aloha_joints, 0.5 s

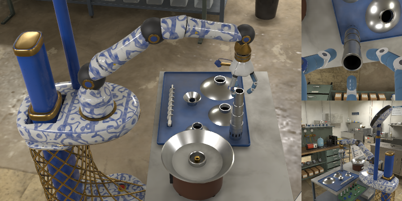R joints 4 45 12 59 -9 77 -44, 645 16 1047, 0 -1 -100, 63 77 0, 56, tips 0 -36 146, 31 18 146, -31 18 146. Torso joints 559. Base. Camera 480 -1330 2123, -11 76 -64, 99 9 -6
[0.074, 0.777, 0.207, 1.028, -0.156, 1.347, -0.774, 0.39, 0.000, -0.036, 0.146, 0.031, 0.018, 0.146, -0.031, 0.018, 0.146, 0.559, 0.000, 0.000, 0.000]

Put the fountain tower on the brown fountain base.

[0.076, 0.785, 0.205, 1.078, -0.158, 1.286, -0.770, 0.39, 0.000, -0.037, 0.146, 0.031, 0.018, 0.146, -0.031, 0.018, 0.146, 0.559, 0.000, 0.000, 0.000]
